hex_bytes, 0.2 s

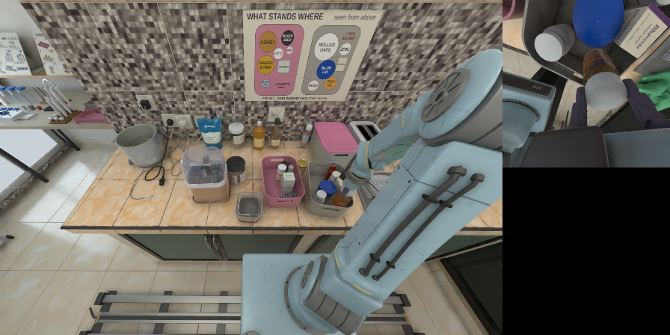R 350 533 343, 0 100 -1, 82 1 58, 48. Base. Head 0 49. Camera 1558, 0 75 66, 100 0 0

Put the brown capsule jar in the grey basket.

8067FC96E800800800763800800800800800
